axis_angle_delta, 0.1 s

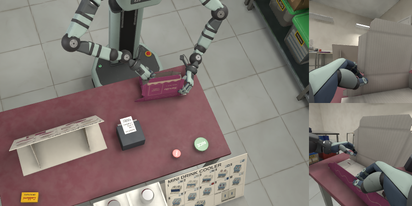R 411 -20 52, -4 68 -74, 99 12 5, 0, tips 14 34 104, 18 42 105, 6 40 105, -9 36 101. L 536 76 61, 24 -85 -46, -93 -6 -37, 11, tips 12 -33 104, 18 -60 106, 3 -54 105, -10 -55 102. Base. Camera 1336 -567 1876, -37 24 -90, 35 93 11

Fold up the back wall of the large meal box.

right position: 0.2 0.1 0.1; rotation: 0.74 -0.66 -0.12 0.4; thumb: 0.1 3.3 -2.0; index: -0.2 -2.1 -1.3; middle: -0.2 -0.8 -0.5; ring: 0.0 -0.3 -0.1
left position: 0.1 -0.3 -0.5; rotation: -0.43 -0.28 -0.86 0.2; gripper: 0.6; thumb: 0.0 -0.5 -0.2; index: 0.0 0.4 -0.1; middle: 0.0 0.2 -0.1; ring: 0.0 0.0 0.0
base: 0.0 0.0 0.0
